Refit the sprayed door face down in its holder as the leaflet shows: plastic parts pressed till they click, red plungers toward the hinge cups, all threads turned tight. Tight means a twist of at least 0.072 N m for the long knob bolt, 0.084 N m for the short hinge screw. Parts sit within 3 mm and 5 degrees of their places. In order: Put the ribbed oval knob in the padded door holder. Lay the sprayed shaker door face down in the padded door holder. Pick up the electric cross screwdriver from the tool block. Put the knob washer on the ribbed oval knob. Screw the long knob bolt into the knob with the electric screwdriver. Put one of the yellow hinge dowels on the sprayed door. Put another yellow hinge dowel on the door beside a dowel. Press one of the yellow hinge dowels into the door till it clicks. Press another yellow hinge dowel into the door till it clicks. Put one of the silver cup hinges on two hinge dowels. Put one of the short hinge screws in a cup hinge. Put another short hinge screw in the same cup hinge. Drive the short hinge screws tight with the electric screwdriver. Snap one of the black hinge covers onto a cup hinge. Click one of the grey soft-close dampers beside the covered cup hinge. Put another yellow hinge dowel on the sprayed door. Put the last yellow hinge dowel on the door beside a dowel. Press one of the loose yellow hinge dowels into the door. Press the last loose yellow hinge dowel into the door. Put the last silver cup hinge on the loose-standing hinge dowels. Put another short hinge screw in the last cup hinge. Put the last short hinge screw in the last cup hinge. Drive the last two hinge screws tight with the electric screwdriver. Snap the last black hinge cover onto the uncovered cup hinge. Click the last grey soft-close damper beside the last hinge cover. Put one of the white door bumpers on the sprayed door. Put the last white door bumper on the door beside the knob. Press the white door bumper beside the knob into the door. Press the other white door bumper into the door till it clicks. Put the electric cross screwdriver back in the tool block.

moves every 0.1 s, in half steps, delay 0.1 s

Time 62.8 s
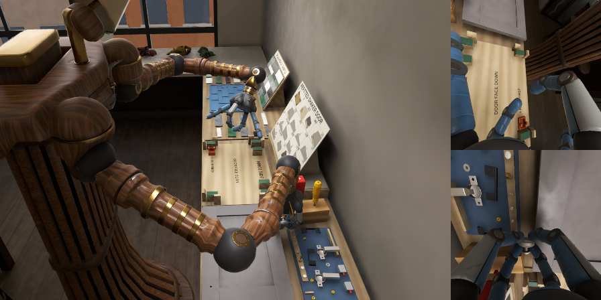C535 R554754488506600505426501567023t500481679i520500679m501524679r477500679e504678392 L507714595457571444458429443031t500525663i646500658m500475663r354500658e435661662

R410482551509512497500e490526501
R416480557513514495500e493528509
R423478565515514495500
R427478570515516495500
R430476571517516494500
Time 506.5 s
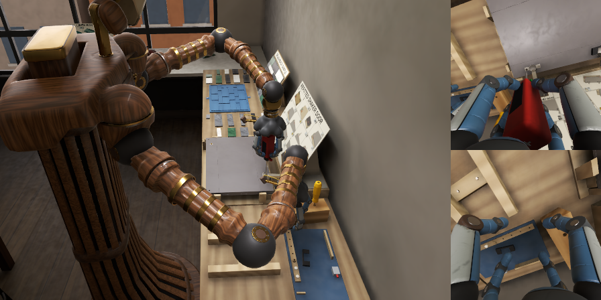C535 R560747488499600500593501536096t500438679i560500679m500554678r441500679e516676393 L545717554499600500446499584035t500529676i527498677m499474676r473500676e493625642

R514504474500492500500t500505500i495500500m500496500r505500500
R514504474500492500500t500505500i495500500m500496500r505500500
R515506476500492500500t500505500i495500500m500496500r505500500
R517506475500492500500t500505500i495500500m500496500r505500500
R517506475499492498500t500505500i495500500m500496500r505500500
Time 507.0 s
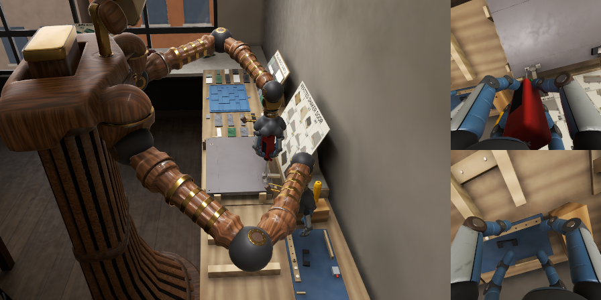C535 R564749480499600500590500544082t500447679i552500679m500548678r448500679e514674389 L544717554499600500446499584035t500529676i527498677m499474676r473500676e493625642

R517506477499492498500t500505500i495500500m500496500r505500500
R517506477500492500500t500505500i495500500m500496500r505500500
R517506477500492500500t500505500i495500500m500496500r505500500
R515504478499492498500t500504500i495500500m500496500r505500500
R515504478499492498500t500504500i495500500m500496500r505500500e502490499
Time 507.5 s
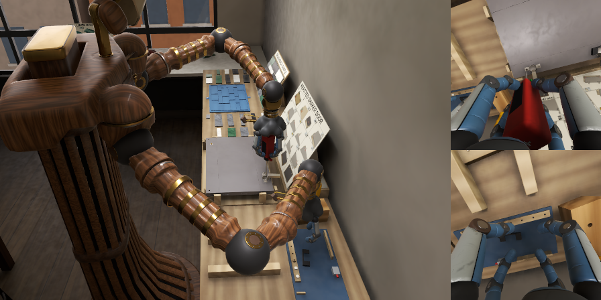C535 R570752473499600500586500551068t500455679i545500679m500542678r456500679e512674387 L545717554499600500446499584035t500529676i527498677m499474676r473500676e493625642

R514504480500494500500t500504500i495500500m500496500r505500500
R514504480500494500500t500504500i495500500m500496500r505500500
R513504483499494498500t500504500i495500500m500496500r505500500
R510504486499494498500t500504500i495500500m500496500r505500500
R507508489t500504500i495500500m500496500r505500500
